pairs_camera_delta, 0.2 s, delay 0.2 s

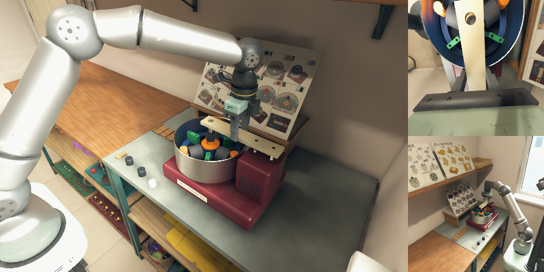R 103 -10 689, 1 80 60, 63 -47 62, 43. Base. Camera 1494, 0 -80 -60

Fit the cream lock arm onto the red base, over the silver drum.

position x=+1 y=+13 z=+11 rotation rx=+0.1 ry=+0.1 rz=-0.1 grip=-10 | base forward=+0 left=+0 turn_left=+0.0
